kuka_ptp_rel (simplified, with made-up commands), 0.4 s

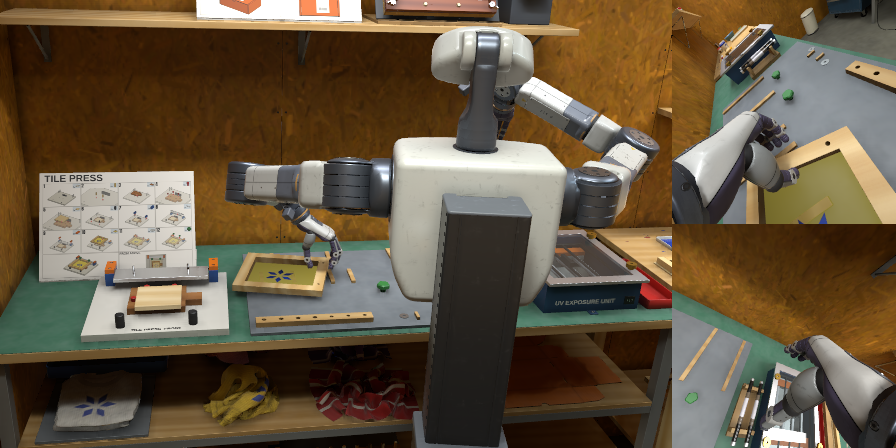R joints 91 33 -67 97 -119 95 -124, 612 -125 405, 0 0 -100, 100 0 0, 96, tips 15 -12 123, 21 106 124, 4 106 125, -13 107 122, -28 104 102. L joints 71 46 -94 58 130 -65 -89, 584 298 67, -5 -2 -100, -7 100 -2, 42, tips 15 -18 124, 21 -76 125, 4 -76 126, -12 -76 122, -28 -78 109. Torso joints 820. Base. Camera -1201 210 869, 93 3 -36, 4 -100 4

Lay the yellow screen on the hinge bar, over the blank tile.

L: PTP_REL {A1 -0.25, A2 -1.75, A3 0.58, A4 -2.98, A5 -0.21, A6 -3.47, A7 -4.00}
L: GRIP(42.3)
